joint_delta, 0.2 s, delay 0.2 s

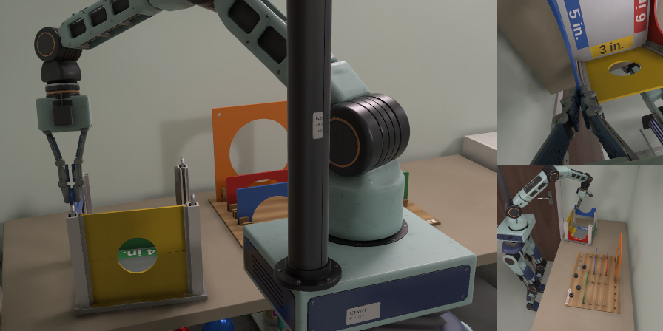R joints -25 50 23 69 -5 74 53, 437 393 233, -28 4 -96, -16 -99 0, 4. Torso joints 438. Base. Camera -786 460 696, 89 -31 -33, -34 -94 -2

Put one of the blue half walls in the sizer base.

R494572482519490411486496 B500500500
